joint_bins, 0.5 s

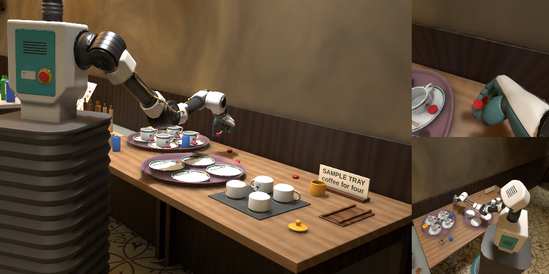R joints 40 20 61 19 -56 36, 671 -399 895, 29 37 -88, 79 -61 0, 11, tips 16 28 124, 15 64 125, 7 44 67, -10 41 60, -21 41 54. Torso joints 369. Base. Camera -1281 -871 1320, 94 26 -22, 27 -96 5

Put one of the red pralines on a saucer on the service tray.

81 159 208 197 92 92 0 128 129 128 128 127 128 128 128 128 128 128 128 128 128 128 128 128 128 128
